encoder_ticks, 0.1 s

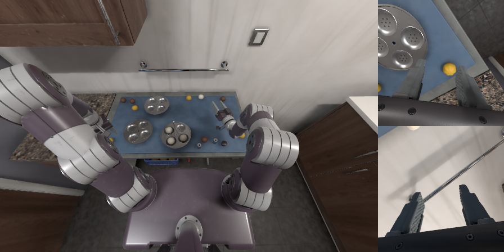R joints 14 31 70 67 -38 -85 26, 576 -178 1030, 91 40 7, -40 86 33, 58. L joints 41 24 1 122 0 28 0, 333 427 1049, 7 6 -100, -67 74 0, 50. Torso joints 781. Base. Head 0 57. Camera 12 1 1643, 54 0 -84, 0 -100 0
2211,2406,2846,2807,1616,1083,2348,58,2519,2324,2054,3433,2052,2372,2053,50,781,0,0,2048,2049,2701

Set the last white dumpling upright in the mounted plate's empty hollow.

2105,2387,2842,2811,1841,1180,2197,58,2519,2325,2054,3433,2053,2373,2052,50,781,0,0,2048,2051,2701
